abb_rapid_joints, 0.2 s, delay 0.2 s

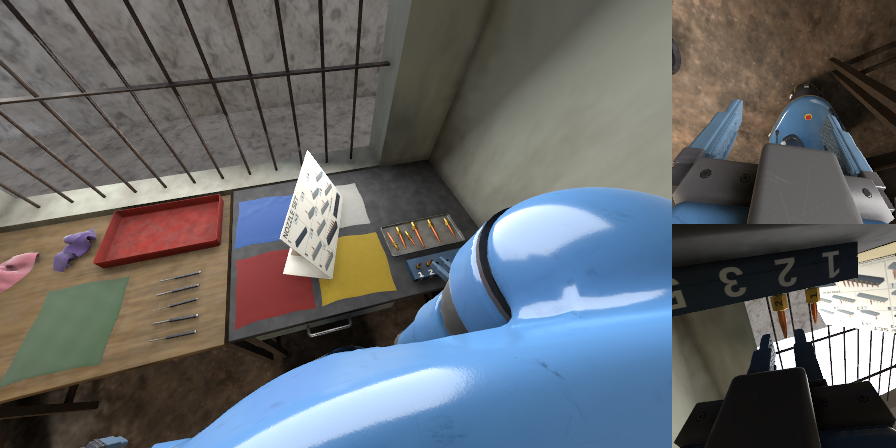R joints 95 -4 86 78 -101 80, 267 -510 927, 98 13 -18, -13 99 0, 25. L joints 73 0 108 0 -108 -28, 179 550 883, 0 0 -100, 71 -71 0, 94. Torso joints 745. Base. Head -25 54. Camera 96 -31 1661, 53 -24 -81, -41 -91 0
T_ROB_R: MoveAbsJ [95.4,-3.6,86.0,78.1,-101.3,80.1], vmax, fine, tool0;
T_ROB_R: g_MoveTo 25.1;
T_ROB_L: MoveAbsJ [73.3,-0.3,107.8,-0.2,-107.6,-28.4], vmax, fine, tool0;
T_ROB_L: g_MoveTo 94.0;
Set_torso [744.8];
Set_base [0.0,0.0,0.0];
Set_head [-24.5,54.3];

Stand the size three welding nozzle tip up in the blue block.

T_ROB_R: MoveAbsJ [90.0,-2.8,94.6,76.3,-100.9,82.0], vmax, fine, tool0;
T_ROB_L: MoveAbsJ [73.3,-0.3,107.9,-0.2,-107.7,-28.4], vmax, fine, tool0;
Set_base [0.0,0.1,0.0];
